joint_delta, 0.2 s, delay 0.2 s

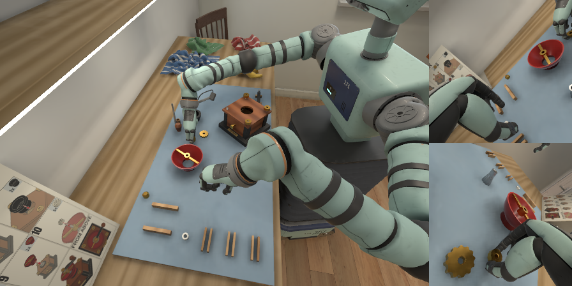R joints 85 22 -48 54 108 -81 -14, 629 33 24, 0 0 -100, 21 98 0, 7, tips 13 25 104, 13 54 105, 5 36 60. L joints 63 78 -27 101 106 -91 48, 571 319 153, -1 -1 -100, -96 27 1, 18, tips 13 -18 104, 12 -61 105, 5 -37 62. Torso joints 180. Camera 598 555 594, -6 -65 -76, -100 9 0

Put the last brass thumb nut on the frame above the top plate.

R499503500505500499504493t501510497i501491498m500500496 L500500500500500500500499t500501500i500499500m500500500
